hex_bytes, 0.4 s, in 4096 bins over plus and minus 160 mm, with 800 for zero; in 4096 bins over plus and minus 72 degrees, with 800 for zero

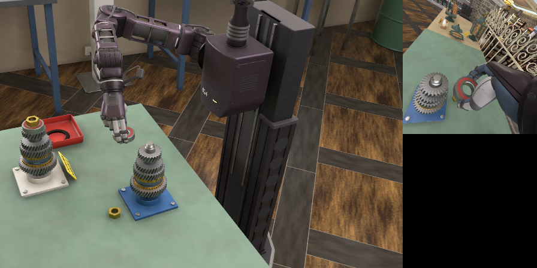R -141 744 1026, 20 98 -2, 5 -3 -100, 52, tips 12 7 104, 20 71 105, 6 72 105, -9 36 47, -18 35 43. Base. Camera 992, 6 58 81, 100 -10 0

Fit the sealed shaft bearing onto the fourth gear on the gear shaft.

B147FE8D882080675F8B0800800800800800800800800800800800800800800800800800800
